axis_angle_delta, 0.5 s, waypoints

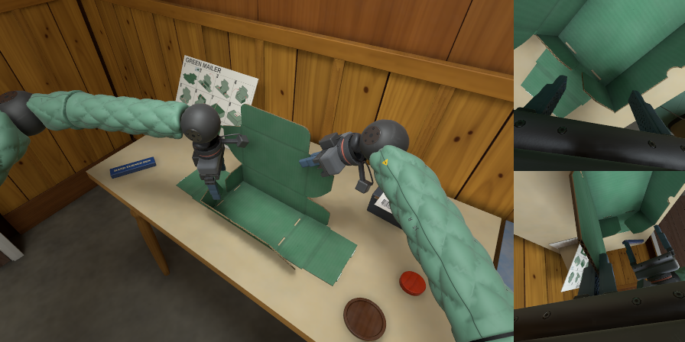R 870 -106 204, 2 77 -64, -100 2 0, 3. L 752 93 116, 13 1 -99, -83 -54 -11, 91. Base. Camera 361 -347 697, 57 45 -69, 60 -80 -2

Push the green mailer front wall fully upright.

right position: 0.0 0.0 -0.4; rotation: -0.91 -0.20 -0.37 0.3; gripper: 0.0
left position: -1.7 1.7 -2.0; rotation: 0.14 -0.05 -0.99 29.3; gripper: 11.0
base: 0.0 0.0 0.0
